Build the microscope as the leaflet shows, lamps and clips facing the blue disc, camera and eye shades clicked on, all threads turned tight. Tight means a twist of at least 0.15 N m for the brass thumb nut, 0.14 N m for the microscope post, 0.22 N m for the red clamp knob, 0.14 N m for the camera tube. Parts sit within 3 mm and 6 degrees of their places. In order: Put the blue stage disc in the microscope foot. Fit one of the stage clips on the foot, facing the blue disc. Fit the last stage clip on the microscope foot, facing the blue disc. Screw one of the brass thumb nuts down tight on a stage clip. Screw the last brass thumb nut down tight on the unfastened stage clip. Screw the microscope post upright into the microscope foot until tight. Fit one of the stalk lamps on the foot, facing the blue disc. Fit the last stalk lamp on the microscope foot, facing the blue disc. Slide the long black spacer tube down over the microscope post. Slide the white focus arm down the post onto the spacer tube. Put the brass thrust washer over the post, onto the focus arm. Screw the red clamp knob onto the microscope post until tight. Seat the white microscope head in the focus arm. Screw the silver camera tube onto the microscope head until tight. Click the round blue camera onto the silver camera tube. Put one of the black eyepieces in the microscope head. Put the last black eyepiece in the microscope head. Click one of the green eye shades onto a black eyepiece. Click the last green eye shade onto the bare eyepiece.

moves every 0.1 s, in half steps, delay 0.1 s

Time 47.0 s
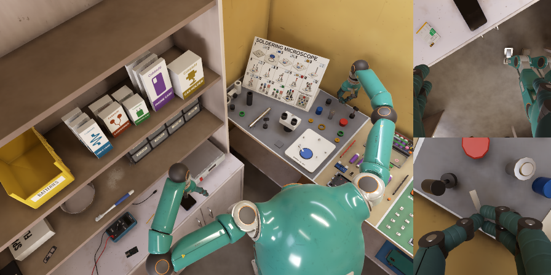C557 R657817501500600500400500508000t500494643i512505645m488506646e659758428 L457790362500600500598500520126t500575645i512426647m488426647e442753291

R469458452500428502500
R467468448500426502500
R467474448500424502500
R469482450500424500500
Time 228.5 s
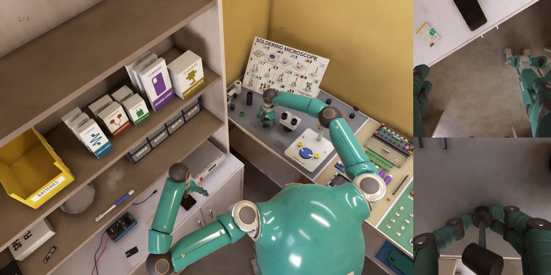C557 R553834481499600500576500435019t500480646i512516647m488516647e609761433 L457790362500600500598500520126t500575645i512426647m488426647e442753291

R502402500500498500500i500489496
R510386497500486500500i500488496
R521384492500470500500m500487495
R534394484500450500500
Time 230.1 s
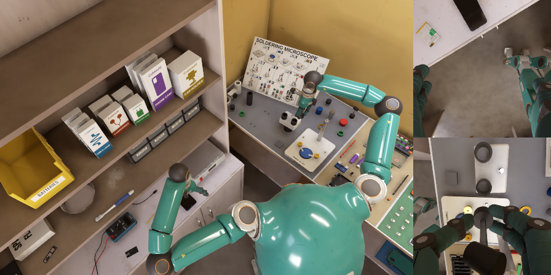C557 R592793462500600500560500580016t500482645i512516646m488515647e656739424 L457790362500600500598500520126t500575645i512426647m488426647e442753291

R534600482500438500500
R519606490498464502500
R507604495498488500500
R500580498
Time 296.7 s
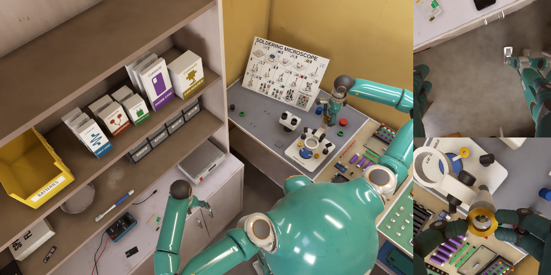C557 R619791453500600500510500600030t500475630i512522630m488522630e682735414 L460790346500600500594500534126t500575645i512426647m488426647e453738271

R500510500
R500510500
R500510500
R500510500
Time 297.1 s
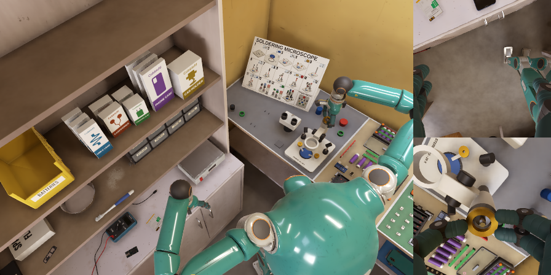C557 R619793453500600500510500600030t500475630i512522630m488522630e682736414 L460790346500600500594500534126t500575645i512426647m488426647e453738271

R500508500e500494498
R500508500
R500506500
R500508500
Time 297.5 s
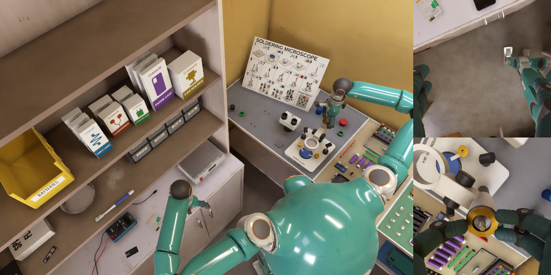C557 R619795453500600500510500600030t500475630i512522630m488522630e682735414 L460790346500600500594500534126t500575645i512426647m488426647e453738271

hold
hold
R500500500
hold
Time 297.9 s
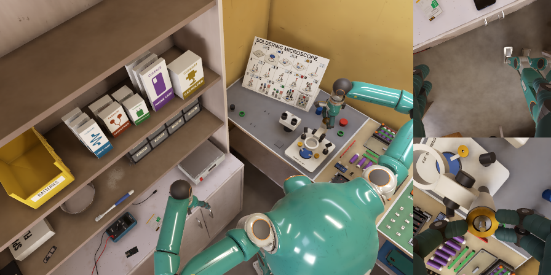C557 R619795453500600500510500600030t500475629i512523631m488522630e682735414 L460790346500600500594500534126t500575645i512426647m488426647e453738271

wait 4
Rt500502499i500498499m500498499
R500500500t500501500i500499500m500499500
Rt500499500i500501500m500501500
Rt500497500i500503500m500503500
Rt500495500i500504500m500505500
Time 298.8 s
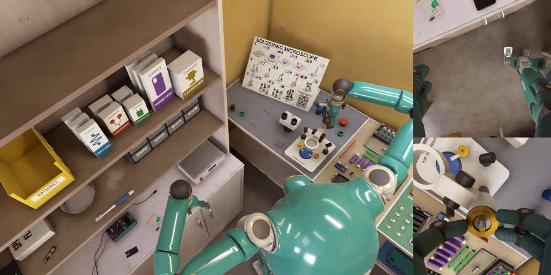C557 R619795453500600500510500600031t500475629i512523631m488522630e682735414 L460790346500600500594500534126t500575645i512426647m488426647e453738271

Rt500495500i500506500m500506500
hold
Rm500503500
Ri500501500
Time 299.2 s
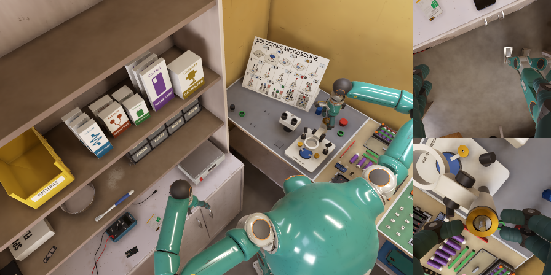C557 R618795453500600500510500600042t500470629i512529631m488528631e682735414 L460790346500600500594500534126t500575645i512426647m488426647e453738271

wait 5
R500492500
R500478500
R500468500
R500466500
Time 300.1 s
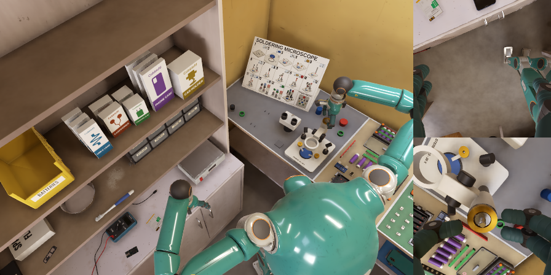C557 R618792453500600500510500600043t500469629i512529631m488529631e682735414 L460790346500600500594500534126t500575645i512426647m488426647e453738271

R500474500
R500488500
hold
hold
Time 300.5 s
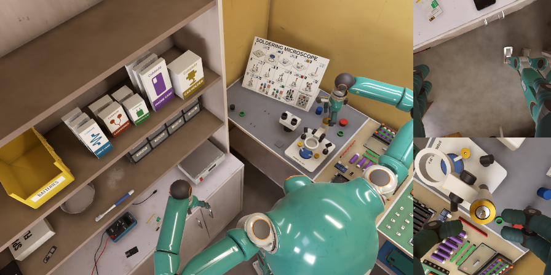C557 R619788453500600500510500600043t500469629i512529631m488529631e682733414 L460790346500600500594500534126t500575645i512426647m488426647e453738271

Rt500499502i500501502m500501502
Rt500491509i500510509m500510509
Rt500476516i500526515m500526515
Rt500467514i500537513m500537513
Rt500470507i500532506m500532506
Rt500480501m500519501
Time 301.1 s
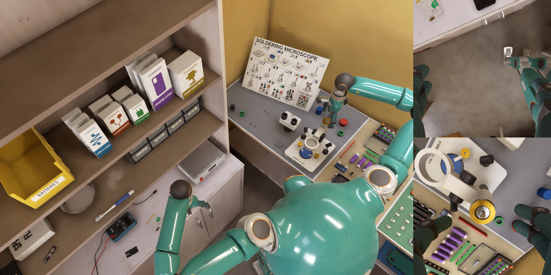C557 R619788453500600500510500600091t500447645i512555646m488554646e682733414 L460790346500600500594500534126t500575645i512426647m488426647e453738271

Rt500489499i500508500m500508500
hold
Ri500501500
R500496500t500509500i500491500m500492500
R500488500t500512500i500487500m500488500
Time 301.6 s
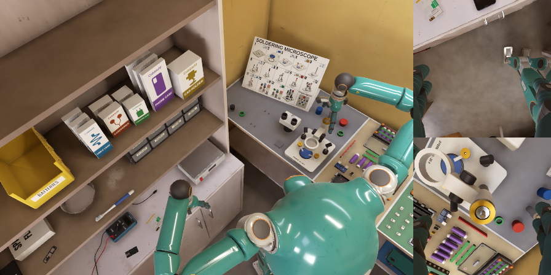C557 R618788453500600500510500600126t500425646i512575647m488574647e682733414 L460790346500600500594500534126t500575645i512426647m488426647e453738271

R504482502t500511500m500489500
R509486507t500508499i500490499m500490499
R517494512t500506500i500489500m500489500
R524504517t500505500i500489500m500489500
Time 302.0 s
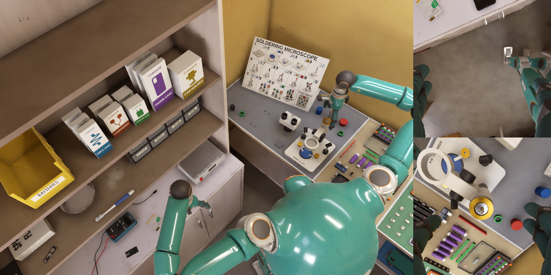C557 R619785453500600500510500600104t500439646i512560647m488560647e682733414 L460790346500600500594500534126t500575645i512426647m488426647e453738271

R532514522t500506500i500488500m500488500
R539522526t500507500i500489500m500489500
R547528531t500507500i500488500m500489500
R551534534502502500500t500508500i500488500m500488500
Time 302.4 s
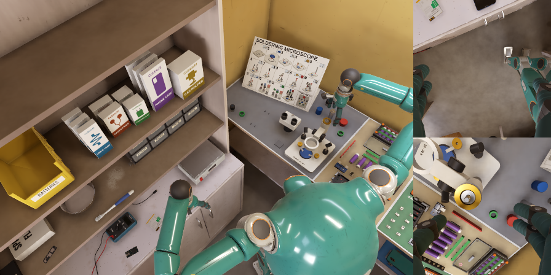C557 R626787458500600500510500600083t500446646i512546647m488546647e684734412 L460790346500600500594500534126t500575645i512426647m488426647e453738271

R550536536t500508500i500489500m500489500
R550536536t500509500i500495500m500495500
R550536536t500509500i500496500m500496500
R553538534t500510500
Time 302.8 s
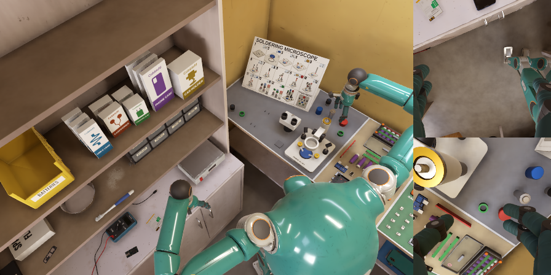C557 R637795465499600500510500599061t500456646i512534647m488535647e687737410 L460790346500600500594500534126t500575645i512426647m488426647e453738271

R551540534t500501499i500496499m500496499e502506500
R549542533t500502500i500499500m500499500
R545542533t500502500i500499500m500499500
R543546529500502498500t500507499i500497499m500497499
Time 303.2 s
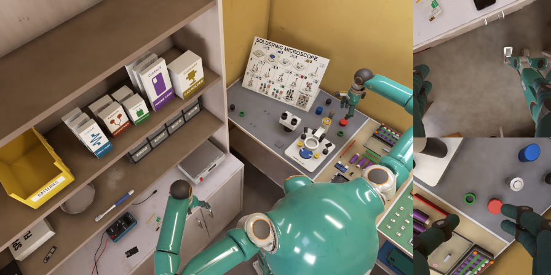C557 R648803472499600500510500599052t500462646i512531646m488532646e688739410 L460790346500600500594500534126t500575645i512426647m488426647e453738271

R538548524t500501500i500501500m500499500
R530548519t500502500m500501500
R519546514502500500500
R509542507
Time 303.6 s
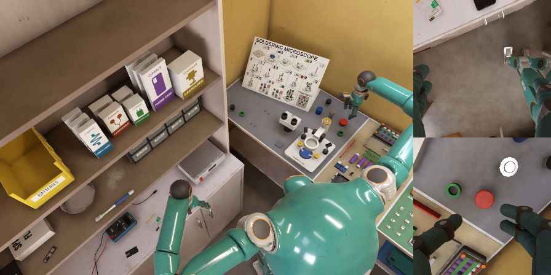C557 R656813478500600499511501599048t500466645i512531646m488531646e687743412 L460790346500600500594500534126t500575645i512426647m488426647e453738271

R504536502
R500526500
R500518498
hold
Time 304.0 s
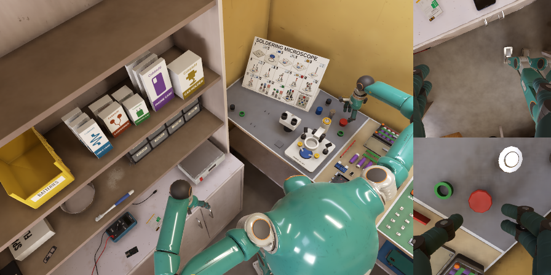C557 R658821479500600500511500599048t500467646i512532646m488532646e687746413 L460790346500600500594500534126t500575645i512426647m488426647e453738271

hold
hold
R496512500
R490526499
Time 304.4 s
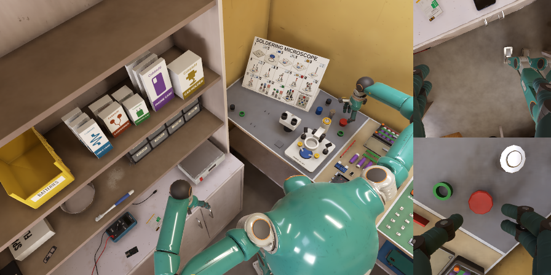C557 R658822479500600500511500599048t500467646i512532646m488532646e687746413 L460790346500600500594500534126t500575645i512426647m488426647e453738271

R490540497
R494544497
R496538498
R498528500
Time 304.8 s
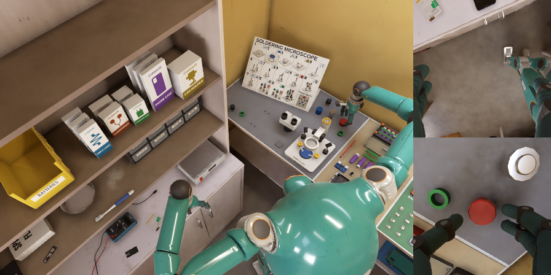C557 R656830478500600500511500599048t500467646i512532646m488532646e686749414 L460790346500600500594500534126t500575645i512426647m488426647e453738271

R500514500
hold
R500500500
hold
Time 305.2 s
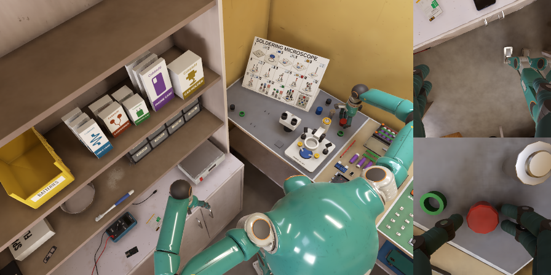C557 R656833478500600500511500599048t500467646i512532646m488532646e685751415 L460790346500600500594500534126t500575645i512426647m488426647e453738271

Rt500504500i500496500m500496500
Rt500505500i500495500m500495500
R498500500t500505500i500495500
Rt500505500i500495500m500495500
Rt500505500i500495500m500496500
Rt500501500i500495500m500501500
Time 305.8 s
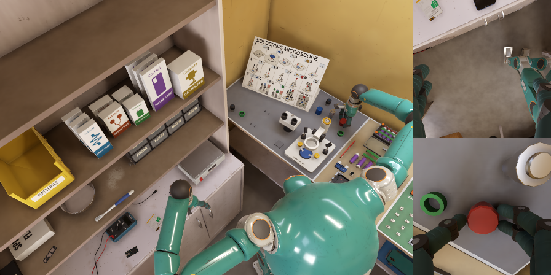C557 R656834478500600500511500599038t500472646i512527646m488527646e685751415 L460790346500600500594500534126t500575645i512426647m488426647e453738271

Rt500505498i500497499m500497499
Rt500513496i500492498m500490498
Rt500520493i500487496m500485496
Rt500515495i500489496m500489497
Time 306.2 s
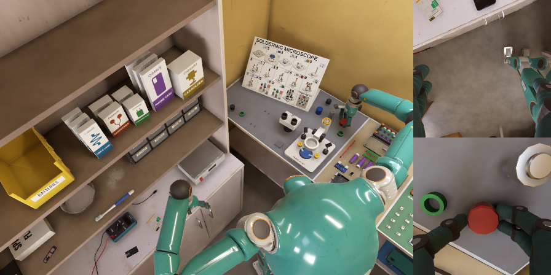C557 R655834478500600500511500599035t500474645i512525647m488526646e685751415 L460790346500600500594500534126t500575645i512426647m488426647e453738271

Rt500515495i500487496m500488497
R500498500t500516495
Rm500487497
hold
R500496500t500517494i500486496m500486496
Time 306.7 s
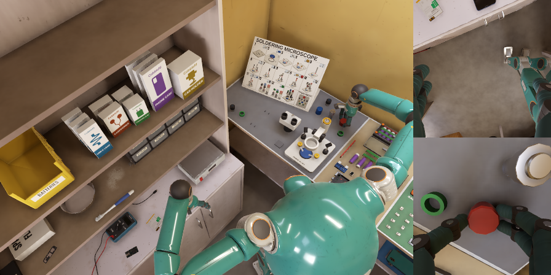C557 R655833478500600500511500599034t500475645i512525646m488526646e685751415 L460790346500600500594500534126t500575645i512426647m488426647e453738271

R500478500
R496456500500498500500t500518494
R487426493500494500500i500485496m500485496
R476402483500488500500e508454485
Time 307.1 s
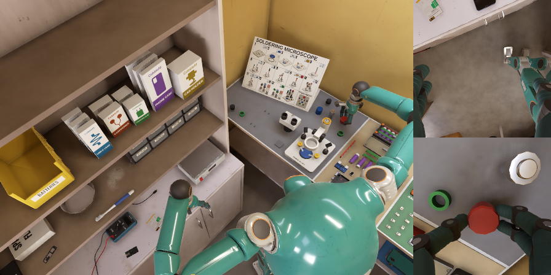C557 R655827478500600500510500600034t500475645i512525646m488526646e686749414 L460790346500600500594500534126t500575645i512426647m488426647e453738271

R463388474500480500500t500519494
R453388469498474500500t500519493i500484495
R448390464498470500500t500521493m500483495
R444392462498468500500i500483495
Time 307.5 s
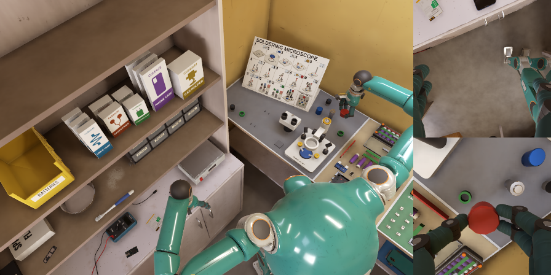C557 R646803472500600500494500600033t500475645i512525646m488526646e687740411 L460790346500600500594500534126t500575645i512426647m488426647e453738271

R438400457500470500500
R431406452500470502500
R423422447498472502500
R420440445498476500500e472476517
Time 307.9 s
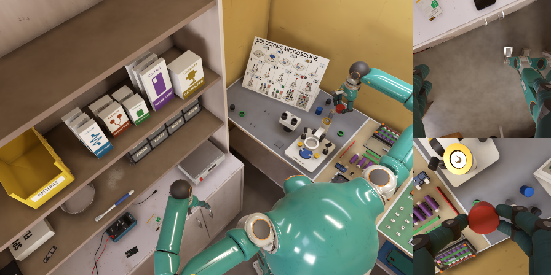C557 R632782463499600501472499596033t500475645i512525646m488526646e686734410 L460790346500600500594500534126t500575645i512426647m488426647e453738271

R427468452498482500500
R442490459498488500500
R466516476500494500500
R487528491
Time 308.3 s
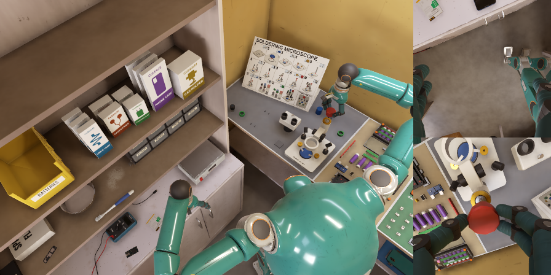C557 R618776453500600500460500592033t500475645i512525646m488526646e680731414 L460790346500600500594500534126t500575645i512426647m488426647e453738271

R498524498
R500508500498500502500
hold
hold
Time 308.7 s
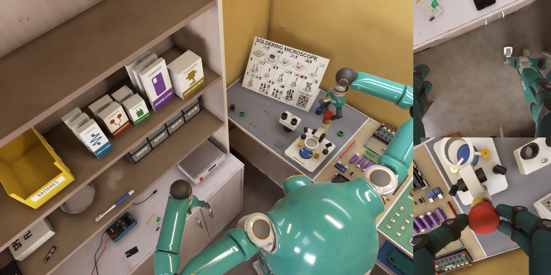C557 R617780452500600500460500591033t500475645i512525646m488526646e680732414 L460790346500600500594500534126t500575645i512426647m488426647e453738271

hold
R504502500
R506504503502500498500
R506504503
R504504500500500498500
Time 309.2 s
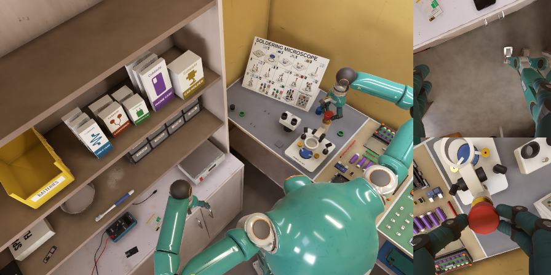C557 R618781453500600500460500591033t500475645i512525646m488526646e681732414 L460790346500600500594500534126t500575645i512426647m488426647e453738271

R504504500
R502506500
R500506500
R500508500
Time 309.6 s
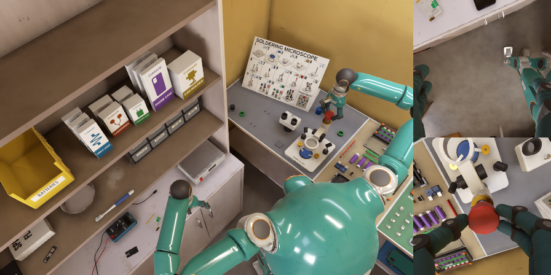C557 R619782453501600500460500591033t500475645i512525646m488526646e681732414 L460790346500600500594500534126t500575645i512426647m488426647e453738271

R500508500
R500508500
R500508500
R500508500
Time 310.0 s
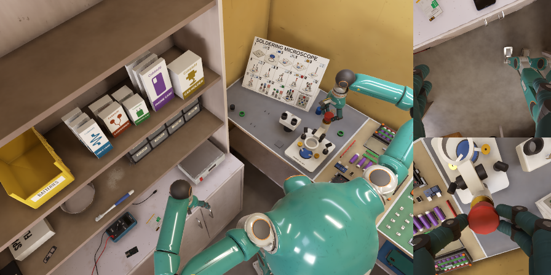C557 R619783453501600500460500591033t500475645i512525646m488526646e681733414 L460790346500600500594500534126t500575645i512426647m488426647e453738271

R500508500
R500510500
R500512500
R500512500
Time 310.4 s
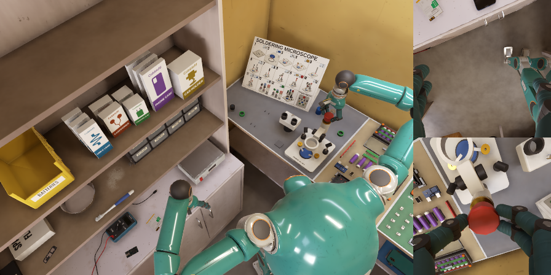C557 R619784453501600500460500591033t500475645i512525646m488526646e681733414 L460790346500600500594500534126t500575645i512426647m488426647e453738271

R500504500502500500500
hold
hold
R500502502500506500500t500525490i500481494m500481494
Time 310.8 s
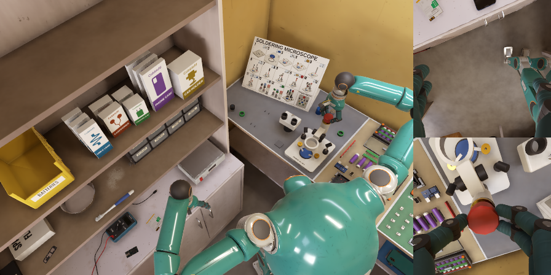C557 R619786452501600501459499591033t500475645i512524646m488525646e682733414 L460790346500600500594500534126t500575645i512426647m488426647e453738271

R500502502500514500500t500526489i500480493m500480493
R500502502498526500500
R500502502498542500500
R500502502500572498500
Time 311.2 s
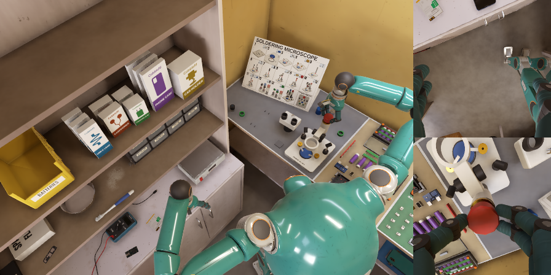C557 R619786452501600501469500595033t500475645i512524646m488525646e681733414 L460790346500600500594500534126t500575645i512426647m488426647e453738271

R500502502500600498500e496490500
R500502502498612500500
R500502504498616500500
R500502504498616500500
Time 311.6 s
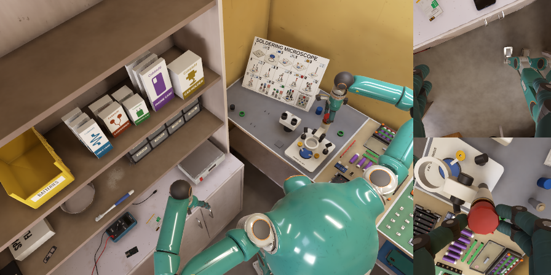C557 R618786453501600500534500594033t500475645i512524646m488525646e681732414 L460790346500600500594500534126t500575645i512426647m488426647e453738271

R500502504498616498500
R500502504498614498500e498494500
R500502504500616500500
R502502504500616500500
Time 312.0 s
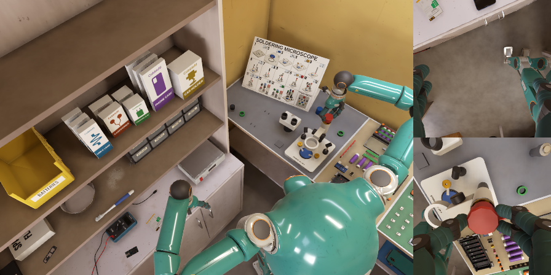C557 R618786453501600499594499535033t500475645i512524646m488525646e680732414 L460790346500600500594500534126t500575645i512426647m488426647e453738271

R502502504498616500500e500490496
R502502504498614500500
R502502504500614498500
R502502502500616498500
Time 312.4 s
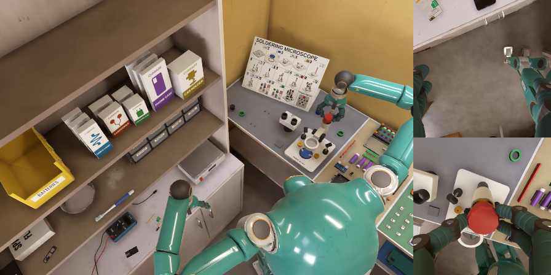C557 R618786453500600498588499452033t500475645i512524646m488525646e680730414 L460790346500600500594500534126t500575645i512426647m488426647e453738271

R502502502500616500500
R504502502500616500500
R504502502498614500500e501488494
R502502502498614500500
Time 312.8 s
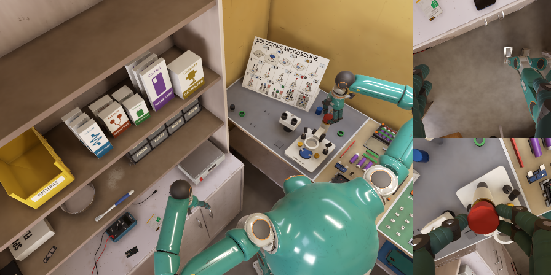C557 R619786453499600500521500402033t500475645i512524646m488525646e681730413 L460790346500600500594500534126t500575645i512426647m488426647e453738271

R502502500500616500500
R502502500500616500500
R502502500498616500500
R502502500498616498500
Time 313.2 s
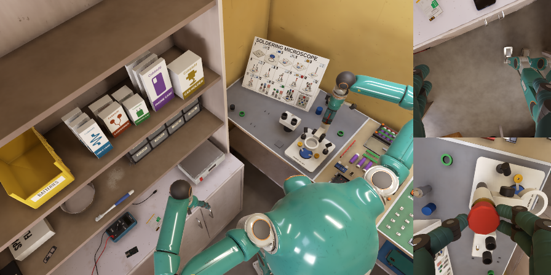C557 R619786453499600500440500420033t500475645i512525646m488526646e681728412 L460790346500600500594500534126t500575645i512426647m488426647e453738271

R500502500498616498500
R500502500500614500500e498492498
R500502500500606500500
R500502502500568500500
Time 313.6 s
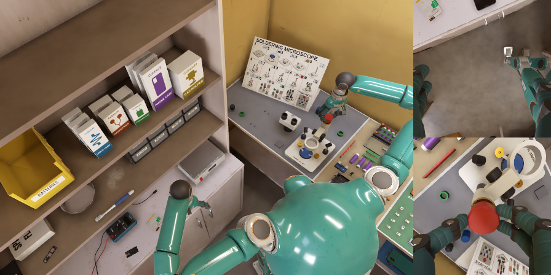C557 R619786453500600501400500494033t500475645i512525646m488525646e681727412 L460790346500600500594500534126t500575645i512426647m488426647e453738271

R500502502500526500500
hold
hold
R500500500500500500500
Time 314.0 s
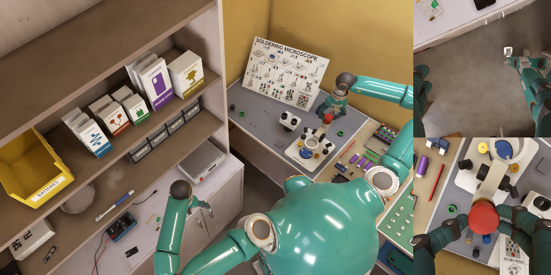C557 R619786453500600501403500525033t500475645i512525646m488525646e681726412 L460790346500600500594500534126t500575645i512426647m488426647e453738271

hold
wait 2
R500502502500496500500t500522492i500482495m500482495
R500502504500494500500t500509497i500492498m500492498
R500502502500490500500t500499500i500501500m500501500
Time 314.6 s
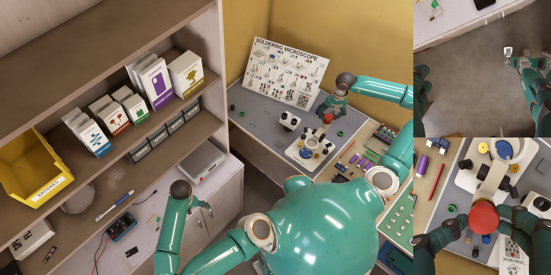C557 R619786453500600501403500523033t500475645i512525646m488525646e681726411 L460790346500600500594500534126t500575645i512426647m488426647e453738271

R502502502500486500500t500498500i500502500m500502500
R502502502500476500500t500498500i500503500m500503500
R500502502500462500500t500497500i500503500m500504500
R500500502500432500500i500503500
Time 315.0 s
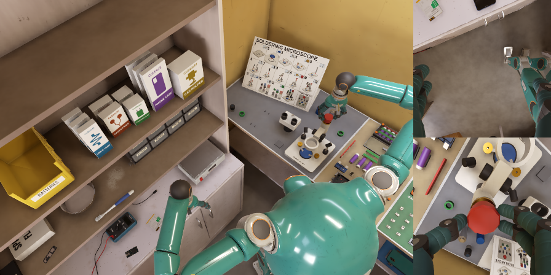C557 R619786453500600501400500509039t500472645i512528646m488528646e681727412 L460790346500600500594500534126t500575645i512426647m488426647e453738271

R500498502500402500500t500497500i500502500m500501500
R500498502500388500500m500501500
R500498502502384500500t500498500i500501500e498500502
R498498500502382500500
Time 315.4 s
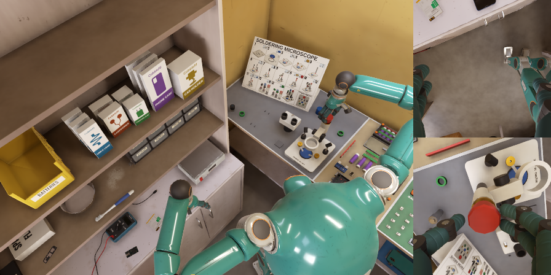C557 R619786453500600500420500441044t500469645i512530646m488530646e681728412 L460790346500600500594500534126t500575645i512426647m488426647e453738271

R498498500500384500500
R498500500500386500500
R500500500500384500500
R500498500502382500500e500500500
